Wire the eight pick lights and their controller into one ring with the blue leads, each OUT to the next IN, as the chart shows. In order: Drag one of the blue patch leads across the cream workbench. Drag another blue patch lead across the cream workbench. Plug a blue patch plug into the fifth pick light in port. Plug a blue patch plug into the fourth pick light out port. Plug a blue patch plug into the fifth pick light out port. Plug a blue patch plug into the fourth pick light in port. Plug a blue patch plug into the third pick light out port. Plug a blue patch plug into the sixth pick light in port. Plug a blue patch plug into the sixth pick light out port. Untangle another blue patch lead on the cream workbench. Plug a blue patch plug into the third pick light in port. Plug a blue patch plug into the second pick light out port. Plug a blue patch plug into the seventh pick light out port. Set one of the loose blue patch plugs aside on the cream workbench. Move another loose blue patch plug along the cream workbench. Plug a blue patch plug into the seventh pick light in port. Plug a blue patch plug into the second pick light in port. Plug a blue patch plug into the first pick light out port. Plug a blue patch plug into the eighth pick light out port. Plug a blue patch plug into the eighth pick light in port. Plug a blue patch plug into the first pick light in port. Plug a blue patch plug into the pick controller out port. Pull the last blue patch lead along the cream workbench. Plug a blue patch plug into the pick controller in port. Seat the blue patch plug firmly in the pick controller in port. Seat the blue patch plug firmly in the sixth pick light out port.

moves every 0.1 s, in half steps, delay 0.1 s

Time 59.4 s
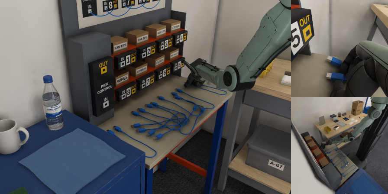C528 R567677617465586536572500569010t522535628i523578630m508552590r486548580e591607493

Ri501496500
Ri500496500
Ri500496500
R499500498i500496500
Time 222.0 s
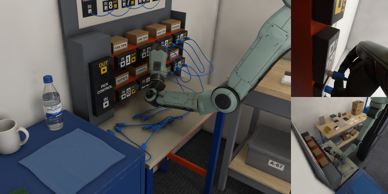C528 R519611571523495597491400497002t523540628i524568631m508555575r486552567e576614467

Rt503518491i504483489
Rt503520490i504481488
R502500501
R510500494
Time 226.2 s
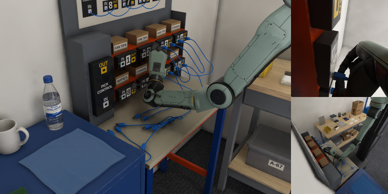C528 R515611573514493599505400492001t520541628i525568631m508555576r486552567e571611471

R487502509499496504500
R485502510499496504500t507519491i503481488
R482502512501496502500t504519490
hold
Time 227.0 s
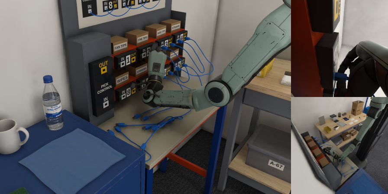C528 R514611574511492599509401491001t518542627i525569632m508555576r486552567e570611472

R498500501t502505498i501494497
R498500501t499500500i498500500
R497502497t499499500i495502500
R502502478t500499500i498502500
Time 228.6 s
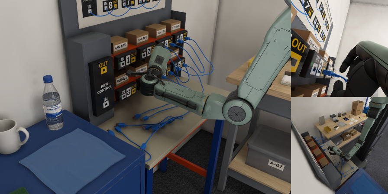C528 R516613556504547588539418542011t522535628i523579631m508552589r486548580e583618454

R502500484468500519500
R503504482468498519500
R504510478469494515500
R504522470473486509500
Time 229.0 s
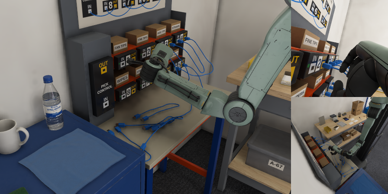C528 R516615551494567574548437560011t522535628i523579631m508552589r486548580e584618453

R505534464478476505500
R506540460481470503500
R506540460481470503500
R506540460483470502500
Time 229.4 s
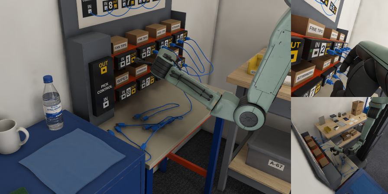C528 R516623542479578559537450578011t522535628i523579631m508552589r486548580e596621448

R504540462483470502500
R504540462481470503500
R504538462481470503500
R504538460482470504500
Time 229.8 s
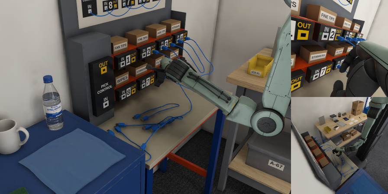C528 R516632533466584542519463591011t522535628i523579631m508552589r486548580e608621442

R504540460482470504500
R506540462481470501500
R503540464481470501500
R502542461481470503500
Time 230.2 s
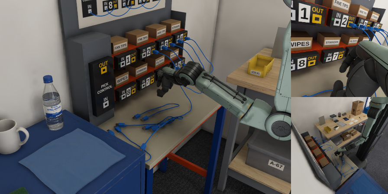C528 R517641523458588521497476597011t522535628i523579631m508552589r486548580e616621436

R504544462481470503500
R504546462481470503500
R504550462479470503500
R503560464481470503500
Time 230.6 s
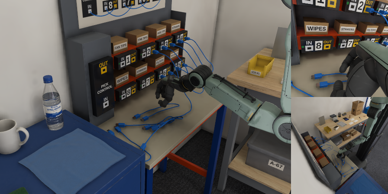C528 R517651514454589497475490596011t522535628i523579631m508552589r486548580e619620431

R502566468482474504500
R502564478489484501500
R501556490494492500500
R501534496
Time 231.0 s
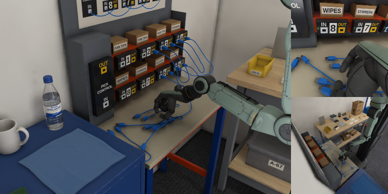C528 R517665507454587481460499592011t522535628i523579631m508552589r486548580e619620430

hold
hold
hold
R487502494504500493500
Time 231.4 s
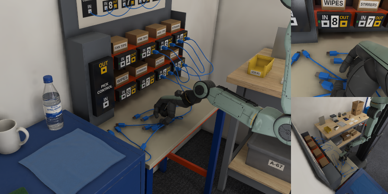C528 R518668507454586479460500591011t522535628i523579631m508552589r486548580e619620430

R472506490506502485500
R461506490507502481500
R460506487509502482500
R460506487509502480500
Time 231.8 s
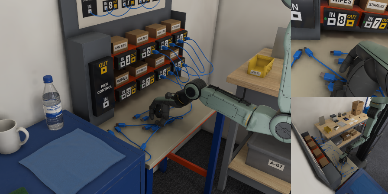C528 R511669504465592485461500592011t522535628i523579631m508552589r486548580e616621436

R460508487509500480500
R460510487509500482500
R464516488507502483500
R477520492503502488500
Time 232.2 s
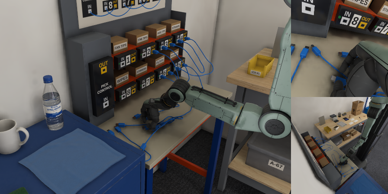C528 R503672502479597492462500592011t522535628i523579631m508552589r486548580e607621443

R493526496501500496500
R500528500
R502524501
R502514501
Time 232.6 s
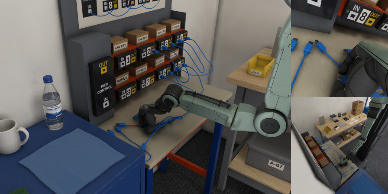C528 R501677502480598492462500592011t522535628i523578630m508552589r486548580e606621443

hold
hold
R501506498t500503500i500497500
R501504498t500504501i500495501
hold
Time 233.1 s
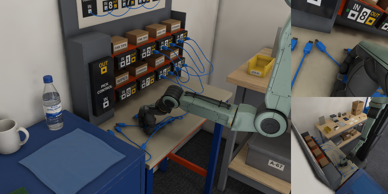C528 R501677502480598492462499593010t522536628i523578630m508552589r486548580e606621443

Ri501495500
Rt500501500i501495500
Rt500501500i501495500
Rt500502500i500495500
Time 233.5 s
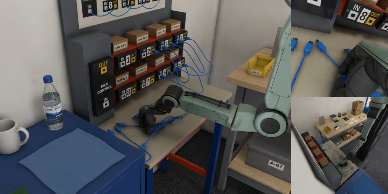C528 R501677502480598492462500593003t522539629i524572631m508552589r486548580e606621443

Rt500503500i500495500
R491500494t500503500i500495500
R483496487t500500499i500499499
R475498483t501504498i501496498m500500498r500500498
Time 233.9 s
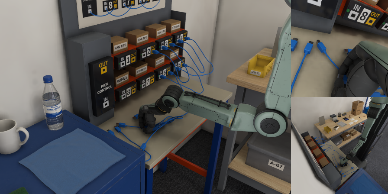C528 R500677501480598492462500593000t522541629i524568631m508552589r486548580e605621444

R472500482t501507497i502493496m500500496r500500496
R474502483t501505499i501495498
R479506486t500503499i500497499m500500496r500500496
R487504493i500497499m500500496r500500497
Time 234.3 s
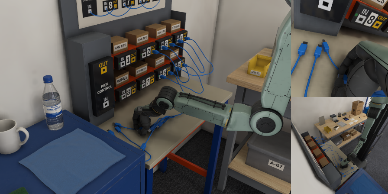C528 R495677497480598492462500593000t522541628i525567630m508552586r486548576e601621445

Rt500504499i500496499m500500496r500500497
Rt501505498i501496498m500500496r500501497
Ri501495498m500500496r500501497
Rt501506497i501494497r500501497
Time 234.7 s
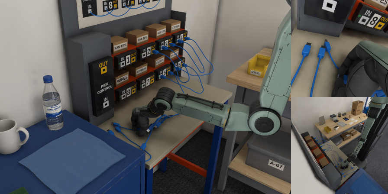C528 R494677497480598492462500593000t522541628i525567630m508553581r486549572e601621445

Rt501507497i501493497m500500497r500501497
Rt501508497m500501497
Rm500501498
Rt501504498i501497498m500500502r500500502
